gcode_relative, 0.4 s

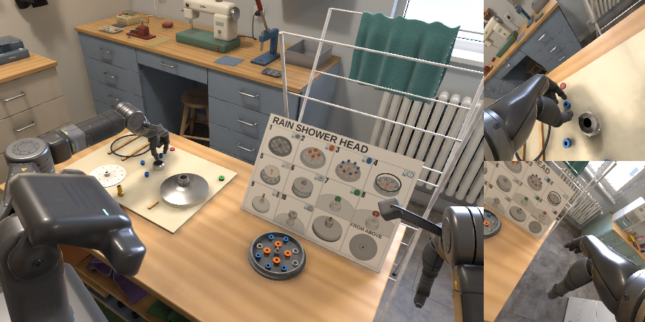R 557 -275 255, 0 0 -100, 97 24 0, 96, tips 15 -12 123, 21 106 124, 4 106 125, -13 107 122, -28 104 102. L 576 613 27, 0 0 -100, -94 -33 0, 15, tips 15 -26 124, 15 -69 126, 6 -44 74, -10 -41 66, -22 -39 59. Base. Camera 61 -323 748, 57 58 -58, 73 -68 3

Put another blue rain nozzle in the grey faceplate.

T2 G91 G1 X0.0 Y0.0 Z0.0 A0.0 B0.0 C0.0 S8.2
T2 M100 (thumb) 0.0 -3.9 0.0
T2 M100 (index) -0.4 6.3 0.0
